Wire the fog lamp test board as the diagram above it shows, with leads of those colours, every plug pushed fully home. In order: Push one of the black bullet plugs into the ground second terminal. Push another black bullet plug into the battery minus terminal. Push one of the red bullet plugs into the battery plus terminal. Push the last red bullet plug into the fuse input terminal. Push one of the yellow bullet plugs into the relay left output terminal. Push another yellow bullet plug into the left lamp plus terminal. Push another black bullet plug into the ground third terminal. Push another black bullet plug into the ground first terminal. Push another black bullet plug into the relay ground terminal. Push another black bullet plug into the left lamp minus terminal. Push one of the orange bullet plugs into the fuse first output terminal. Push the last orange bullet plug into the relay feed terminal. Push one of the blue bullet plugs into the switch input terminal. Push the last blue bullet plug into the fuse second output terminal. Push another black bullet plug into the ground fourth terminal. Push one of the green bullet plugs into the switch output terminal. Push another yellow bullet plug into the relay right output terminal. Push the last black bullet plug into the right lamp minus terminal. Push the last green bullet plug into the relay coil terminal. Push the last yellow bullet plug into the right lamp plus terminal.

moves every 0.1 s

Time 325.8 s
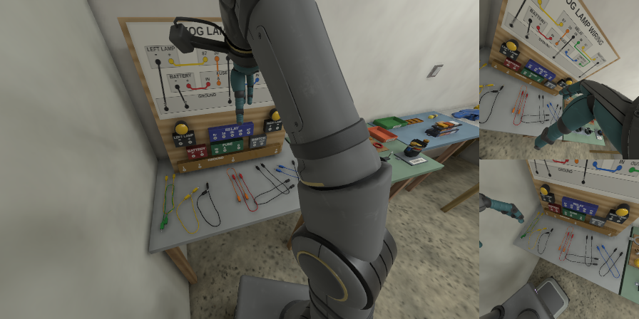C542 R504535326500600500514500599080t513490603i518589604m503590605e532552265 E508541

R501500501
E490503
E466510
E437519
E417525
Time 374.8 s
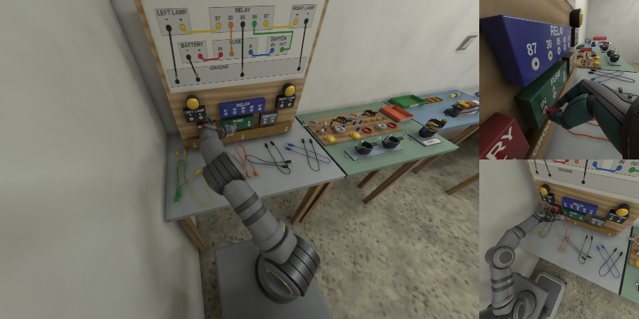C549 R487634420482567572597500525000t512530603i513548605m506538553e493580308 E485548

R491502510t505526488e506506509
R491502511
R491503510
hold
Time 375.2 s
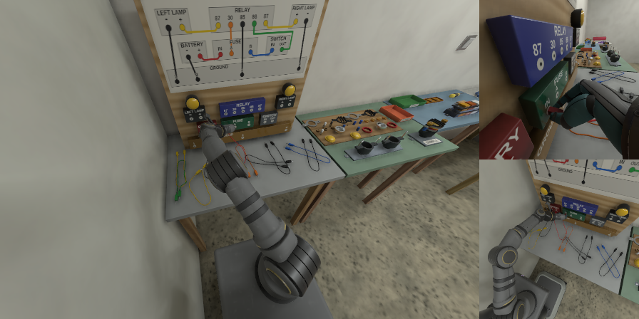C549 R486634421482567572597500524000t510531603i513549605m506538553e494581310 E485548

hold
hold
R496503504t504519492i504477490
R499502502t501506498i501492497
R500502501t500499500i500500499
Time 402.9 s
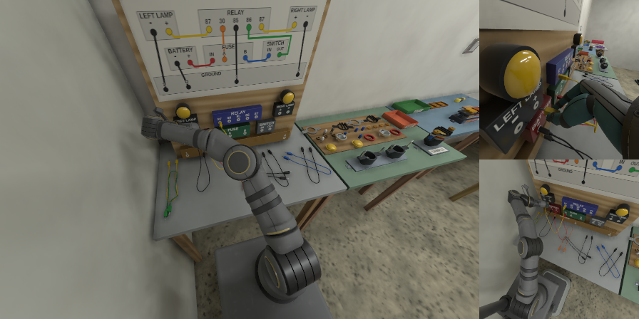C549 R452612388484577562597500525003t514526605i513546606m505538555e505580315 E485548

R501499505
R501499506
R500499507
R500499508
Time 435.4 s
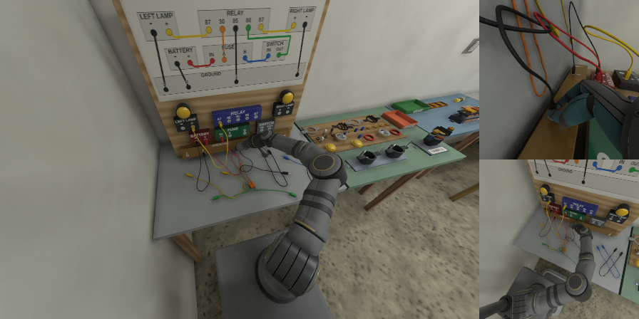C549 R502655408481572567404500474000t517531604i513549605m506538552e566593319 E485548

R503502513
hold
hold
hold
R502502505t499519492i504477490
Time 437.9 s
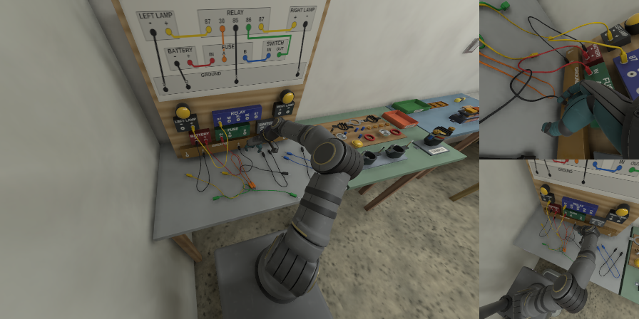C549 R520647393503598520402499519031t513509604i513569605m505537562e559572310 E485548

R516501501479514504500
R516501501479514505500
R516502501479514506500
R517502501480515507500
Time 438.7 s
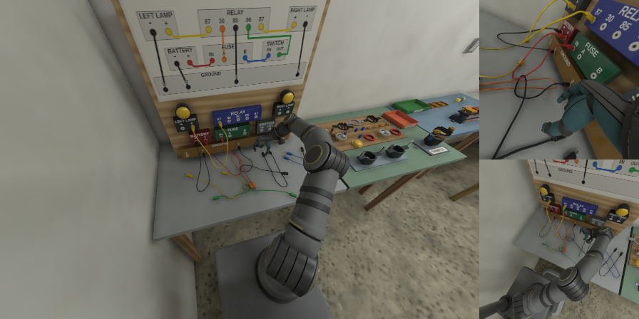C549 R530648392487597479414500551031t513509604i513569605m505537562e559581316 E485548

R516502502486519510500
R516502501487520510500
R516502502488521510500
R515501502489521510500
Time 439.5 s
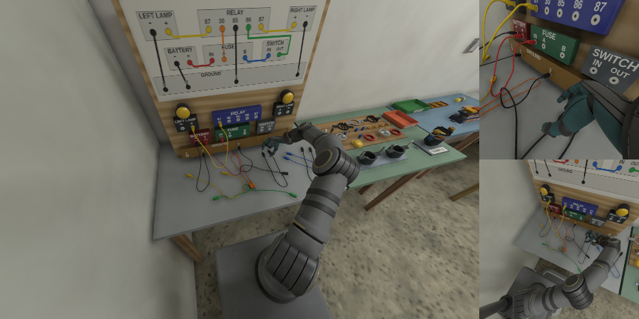C549 R538649393455584471446500584031t513509604i513569605m505537562e565584314 E485548

R512500501496524508500
R511500502497524507500
R510500502497524507500
R509500502498525506500
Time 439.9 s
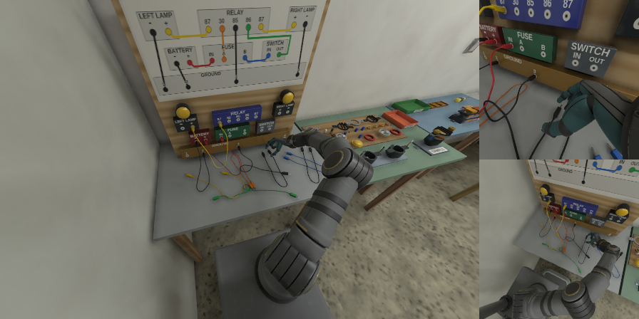C549 R541648394441579482470500595031t513509604i513569605m505537562e569580309 E485548

R509499502499525506500
R508499502499526505500
R507499502499526504500
R506498502500526503500
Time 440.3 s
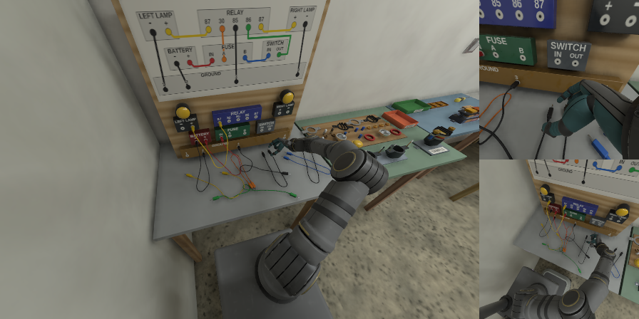C549 R543648395434575499498500600031t513510604i513569605m505537562e571575304 E485548

R505498502500526502500
R505498502500526502500
R504498502500525501500
R504499503500525501500
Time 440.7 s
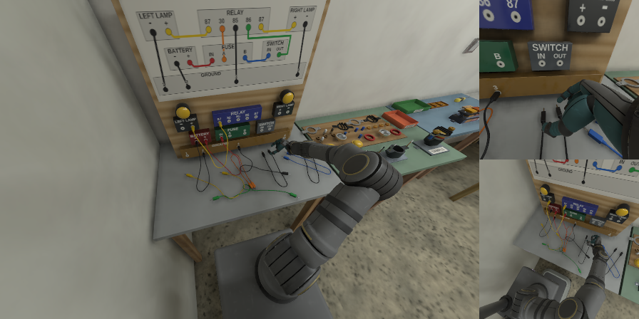C549 R545647397435574518526500597031t513510604i513569605m505537562e572572298 E485548

R503500503500526501500
R503500503500526501500
R503500503500526501500
R504498503501526501500
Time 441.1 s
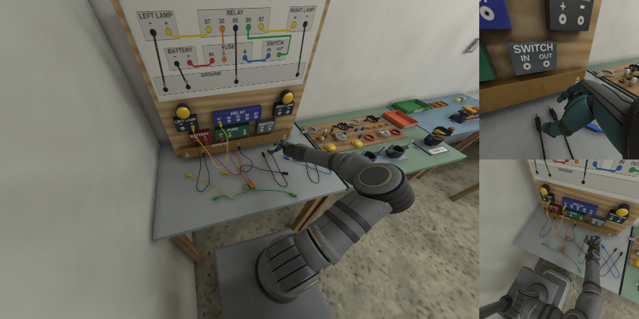C549 R546648398442573535552501585031t513510604i513569605m505537562e580576293 E485548

R504498504501526501500
R504498505502526501500
R503500505502526501500
R503502505502526501500
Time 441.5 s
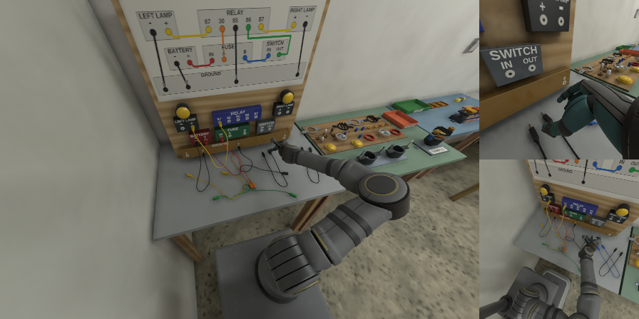C549 R547648400453572551574501567031t513510604i513569605m505537562e585584293 E485548

R502503505502526501500e497515518
R503505506502526501500
R502508507503526501500
R502514509504525502500
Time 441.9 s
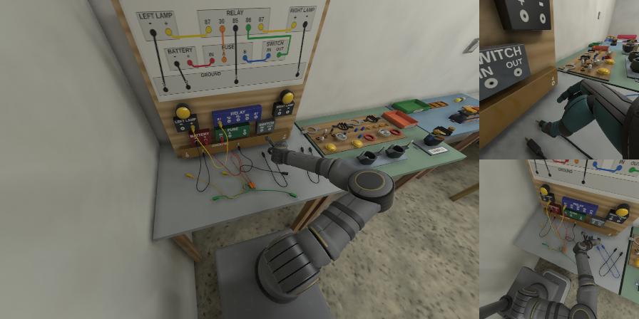C549 R549649402468570564590500544031t513510604i513569605m505537562e583588299 E485548

R502520511506522502500
R502523510506518502500
R502521509505513501500
R501514506503508501500
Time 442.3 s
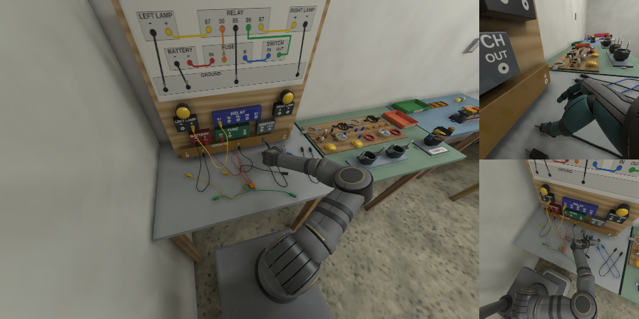C549 R550656406480565573597500526031t513510604i513569605m505537562e580595307 E485548

R500508503502504500500
hold
hold
hold
hold
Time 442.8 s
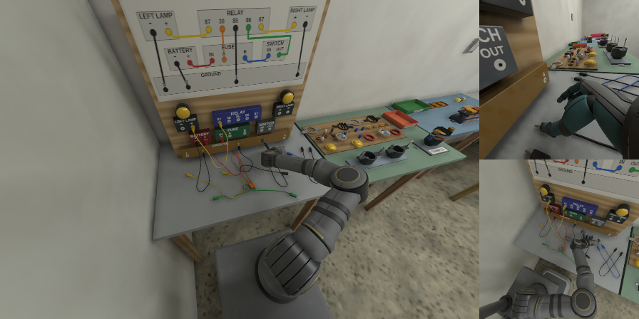C549 R550657406482564575597500524031t513510604i513569605m505537562e579597309 E485548

B499504500
B495516500
B491531500
B488540499
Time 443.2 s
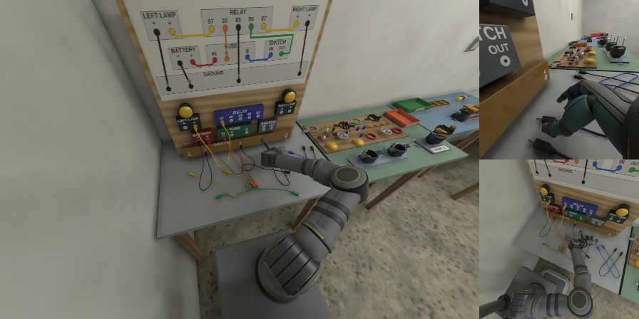C549 R550658406482564574597500524031t513510604i513569605m505537562e578597308 E485548

B488540499
B491529500
B496513500
hold
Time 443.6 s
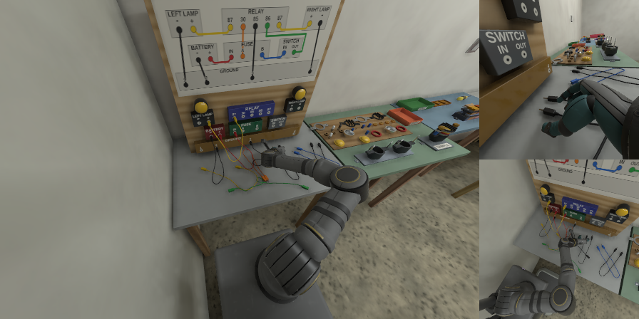C549 R551657406482564575597500524031t513510604i513569605m505537562e580596309 E485548

R503501502
hold
hold
hold
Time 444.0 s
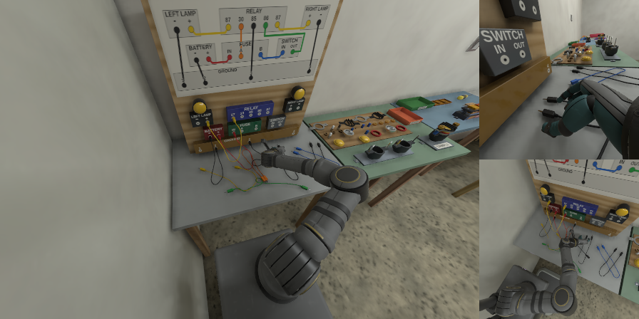C549 R550657406482564575597500524031t513510604i513569605m505537562e579596309 E485548

hold
R501501504t500504500i500497500
R502503507t500506500i500495500
R504506512i500495500
R505510515t500504500i500495500
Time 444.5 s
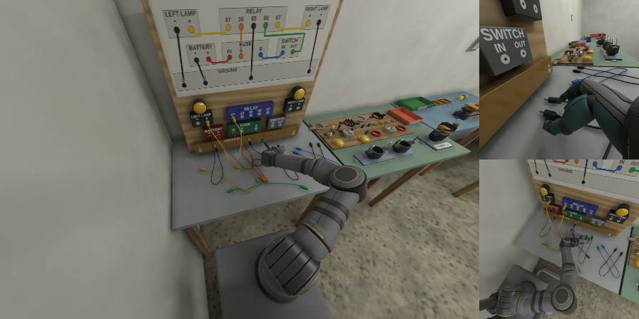C549 R551658408482564574597500524024t513514604i513565605m505537562e578597309 E485548

R505513513t500504500i500495500
R502515509i500495500
R501514504t500504500i500495500
R501511502t500504500i500495500
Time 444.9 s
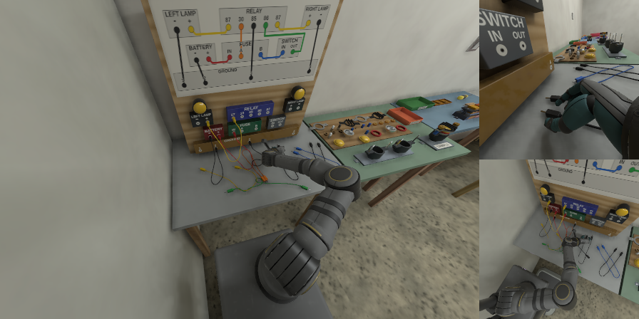C549 R552662411482564574597500524017t513518604i513559605m505536562e577600312 E485548

R500507501i500495500
Rt500504500i500495500
R500501500t499504500i500495500
Rt499504500i500495500
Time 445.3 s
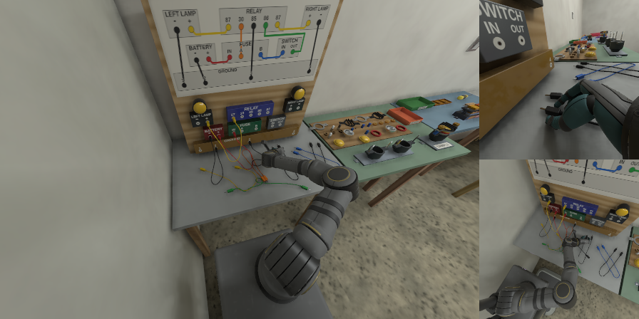C549 R552664412482564575597500524010t513522604i513554606m505537562e577601312 E485548

Rt499504500i500494500
Rt499504500i500494500
Rt500505500i501494500
Rt499505500i501493499
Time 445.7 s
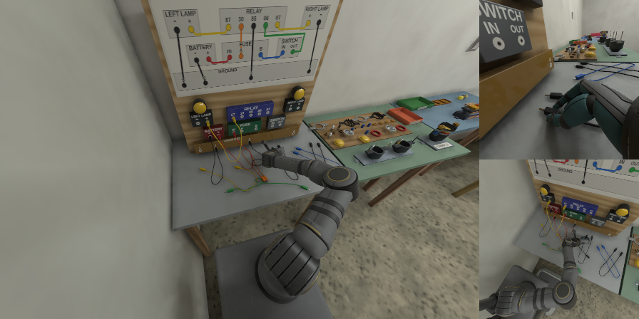C549 R552664411482564575597500524004t513526605i513548606m505537562e577601312 E485548

Rt500503499i501495498
Rt500508497i502491496m500500498
Rt500512496i502488495m500500497
Rt500509497i501492497
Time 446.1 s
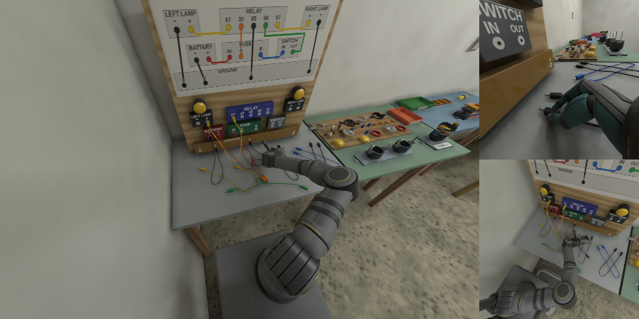C549 R552664411482564574597500524002t514526605i514546605m505537561e577601312 E485548

Rt499506498i500495498m500500497
hold
R500497499m500500497
R500492497t500506499
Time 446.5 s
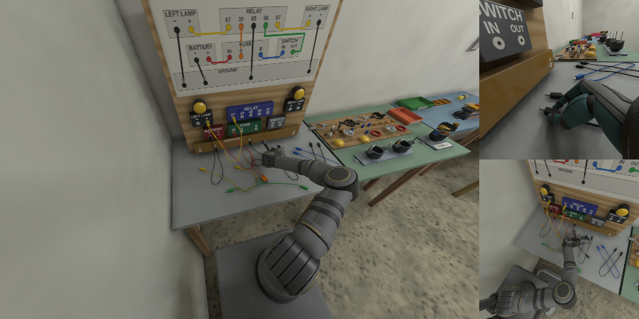C549 R552664411482564574597500524003t513526604i514547605m505537557e577601312 E485548

R501483493
R501473489e508483487
R501463482499499499500e511477481
R500455474497499499500
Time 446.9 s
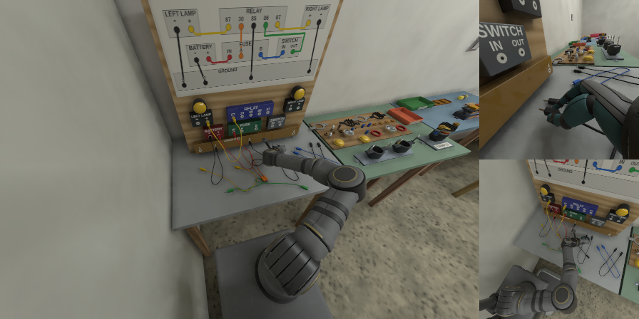C549 R552657408482564574597500524003t513526605i514547605m505537556e579596309 E485548

R497453464494498498500
R493456454489499497500t501507498i501494498m500500499
R488462445485499496500t501509498i501492498m500501498e501457467
R484469439482499495500t501510497i501491497e498461468
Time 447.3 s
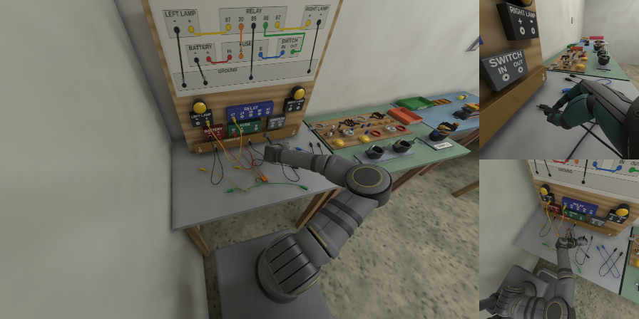C549 R550643395483571568597500525003t513527605i513547606m505537555e581583299 E485548

R479475437481500495500t501511497i502489496m500500498e496466472
R472480438481500495500t501511496i502488495m500500498e492472480
R463485442483500496500t501512496i502488495
R455488446485499496500
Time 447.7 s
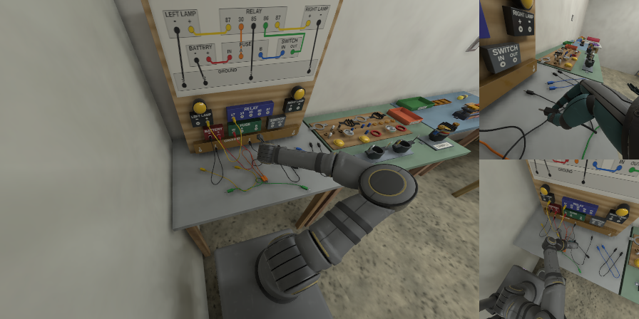C549 R543636375486584553597500525002t513527604i514546605m505538553e579574292 E485548

R448491452488499497500t502512496
R443493457490499497500
R439495462493499498500e470490526
R436496465495499499500
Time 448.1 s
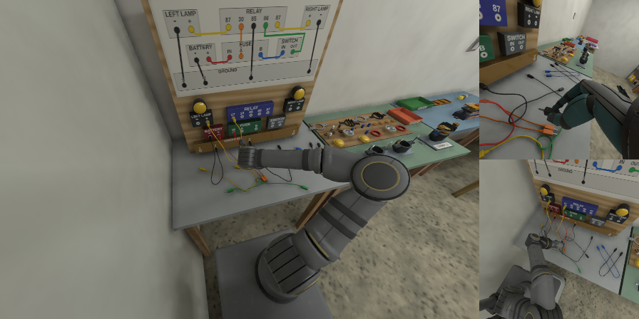C549 R526634361489589543596499526002t513527604i514546605m505538553e572569296 E485548

R434497469
R432499472498499500500
R431500476t501510497i502490496e445496531
R430502479500499501500t501509497i501492497e439494525
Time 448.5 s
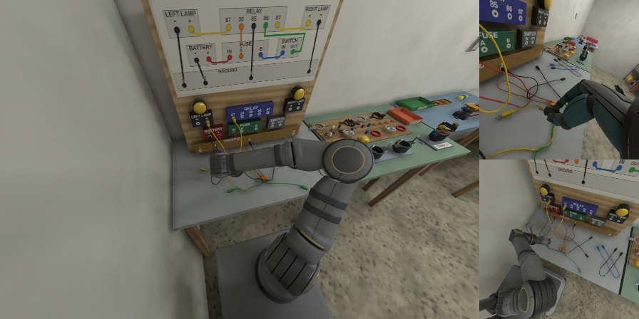C549 R505633351489591541596499527002t513527604i514546605m505538553e557566306 E485548

R430503484502499501500t501505499i501495499e434494518
R429504490505499502500m500500501e432499516
R430506499507499503500i501494498m500500502e434509517
R432510510510500504500e437519518
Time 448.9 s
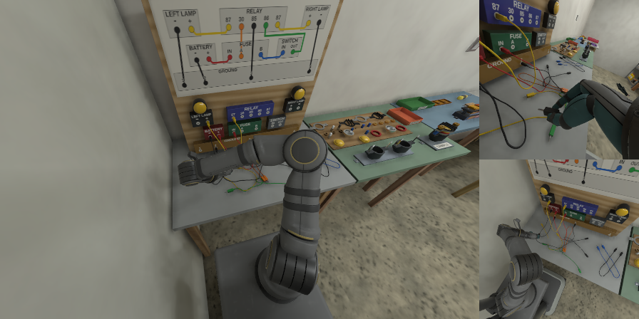C549 R482634348488589544596499528003t513527604i514547606m505538554e536566312 E485548

R439514524513500504500t501507498i501493497e443525517
R448517538517501505500t501508498i501492497e450528515
R457520549519501506500t501509497i501491497m500500499e458531514
R465522556519500506500t501511497i502490497
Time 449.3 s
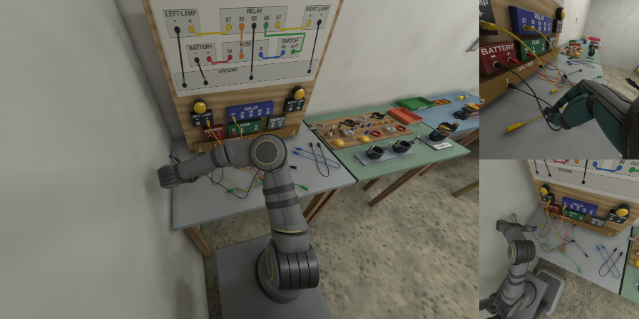C549 R464639358485580558597500526003t514527604i513547605m505538555e519574317 E485548

R471524559518500505500i502489496m500500498
R476525560515500504500t501512496i502488495
R480526558511500503500
R485525553
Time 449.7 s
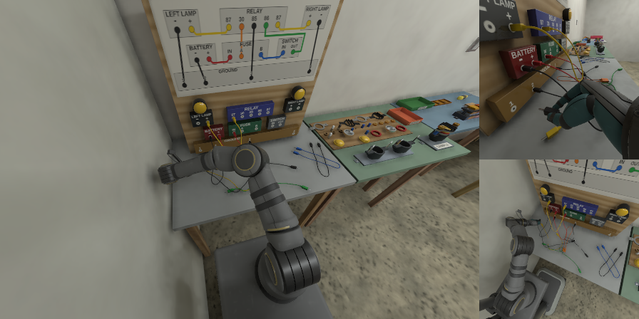C549 R455647377482569571597499525002t514527604i513547605m505538553e509585320 E485548

R490524546
R494521538
R496517531
R497512523
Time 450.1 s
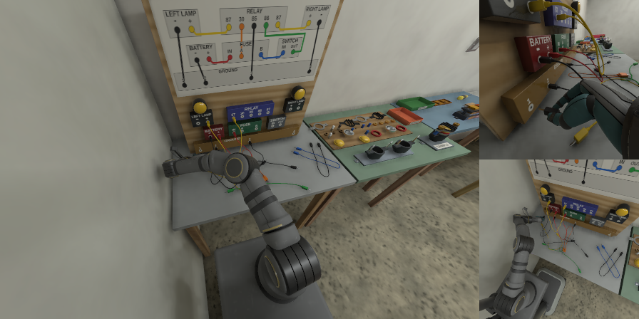C549 R452654390482567572597499525002t514527604i513547605m505538553e503595321 E485548

R499508516499499500500
Rt501508498i502491497
R501502504t501504499i501495498
R501500501500500500500m500500501
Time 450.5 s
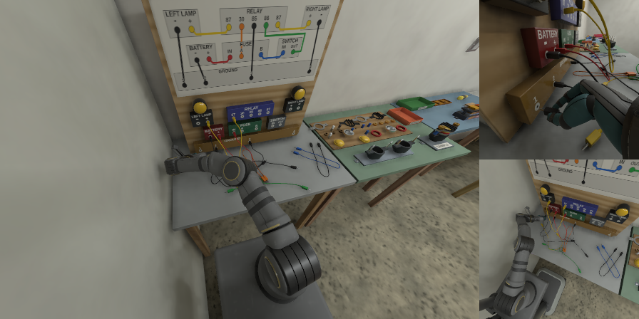C549 R452656393481567572597500526003t514527604i514547606m505538553e502598321 E485548

Rm500500502
hold
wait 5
R502499501
R502497501
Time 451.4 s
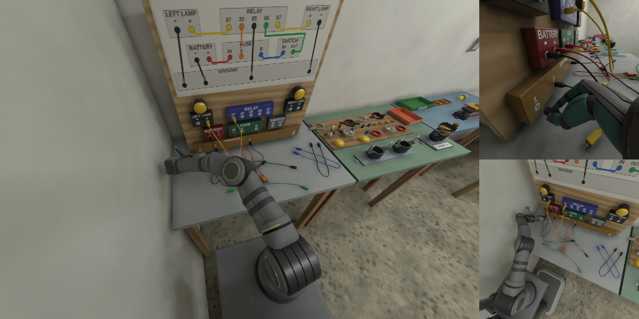C549 R452656393481567572597499526003t514527604i514547605m505538555e502598321 E485548

R502497502
R501497504
R500498506
R499499507
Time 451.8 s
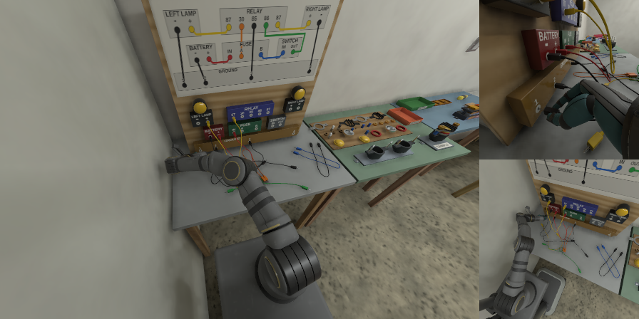C549 R452655394481567572597499526003t514527604i514547605m505538555e502598321 E485548

R500500506
R500500504
hold
Rt501507498i501493498
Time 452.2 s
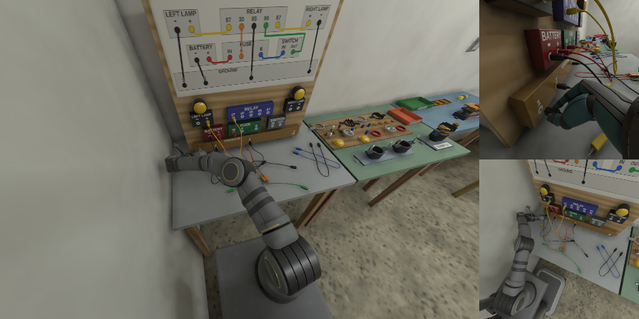C549 R452655396481567572597499526003t513527604i514547605m505538555e501599321 E485548

Rt501508498i501492498
Rt501509497i501491497m500500499
R500500502t502512496i502487495
R499501504t503521492i504479490
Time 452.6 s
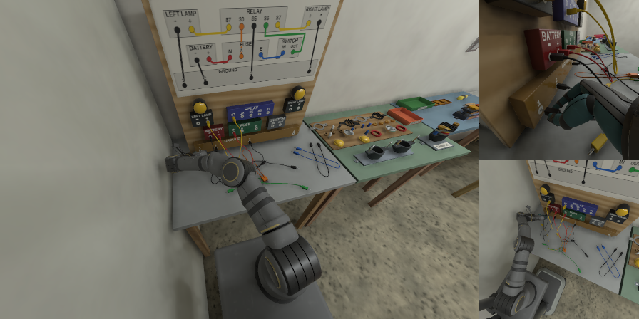C549 R452655396481567572597499526002t513527604i513547606m505538554e501599321 E485548

R497503507t504527488i506473485
R497503509i506473485
R496502511i506472485m500500499
R496502510
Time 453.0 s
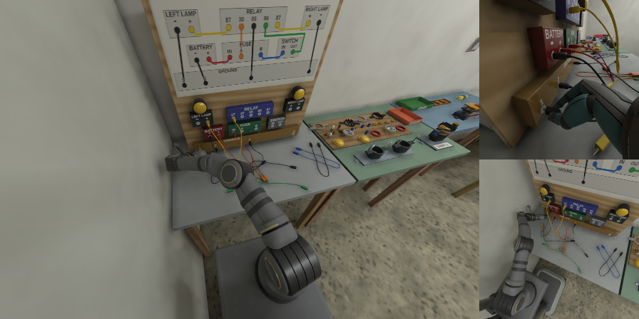C549 R451656398482567572597499525001t512529604i513547605m505538554e500601321 E485548

R496501510t505526488
R495502510
R494502510t504525488i506471483
R494502511
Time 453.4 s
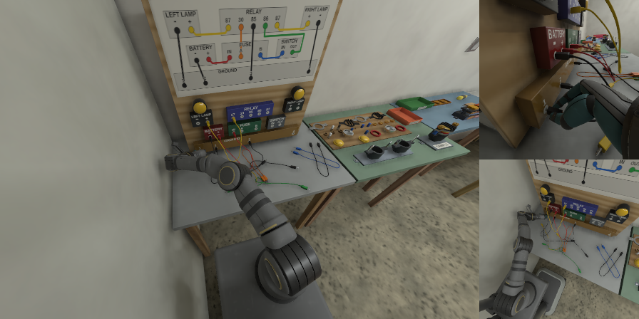C549 R450656399482567572597499525000t510530603i513548606m505538553e498603321 E485548

R494502511
hold
hold
hold
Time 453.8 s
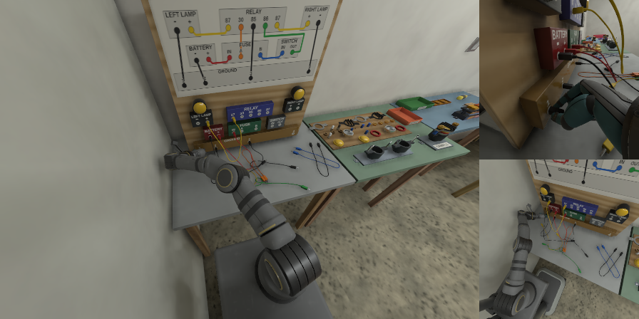C549 R449655400482567572597499525000t508532602i513550606m505538553e496604320 E485548

hold
R499503504t506517493i505475489
R501502502t502506498i502491497
R502501501t500499500i500501500
R503501500t500499500i500501500
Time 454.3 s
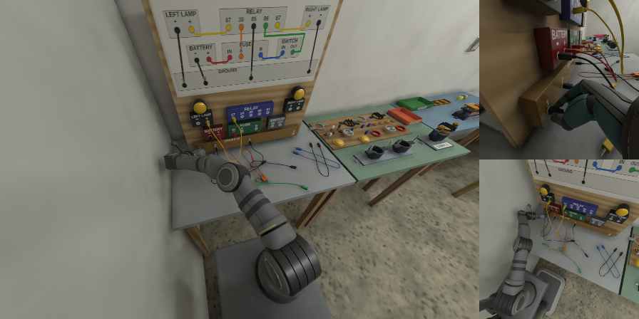C549 R450655400482567572597499525001t508530602i513551606m505538553e498603320 E485548

Rt500499500i500501500
R503500498t500498500i500502500
R503499494500500501500t500495500i499507499m500500501
R504498488t502486501i499511499m500500503
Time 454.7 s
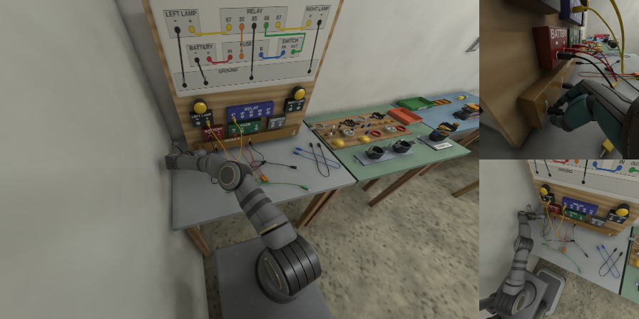C549 R450656399481567572597499526006t508527603i513554606m505538553e499602320 E485548

R507496478499500501500t504481501i500514499m500499504
R510492469498500500500i500512500m500499506e520477505
R514481463494497499500t502493501i500507500m500499506
R517468461490493497500
